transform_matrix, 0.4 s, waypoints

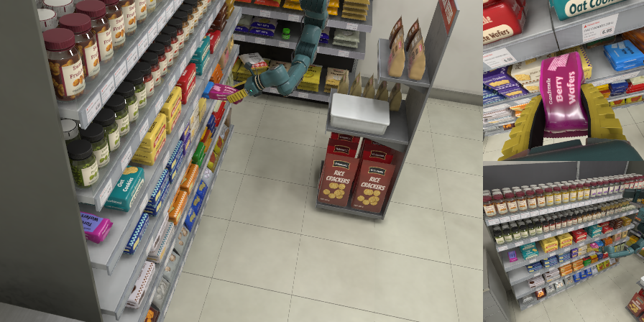R 276 286 885, 81 0 -58, 1 -100 0, 55. Base. Camera -70 2045 2039, 12 -75 -65, -98 -21 6
matrix: 0.580 0.008 0.815 0.276 0.007 -1.000 0.004 0.286 0.815 0.003 -0.580 0.885; gripper: 0.055
base: 0.000 0.000 0.000

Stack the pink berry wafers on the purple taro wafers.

matrix: 0.641 0.009 0.768 0.270 0.007 -1.000 0.006 0.355 0.768 0.001 -0.641 0.963; gripper: 0.053
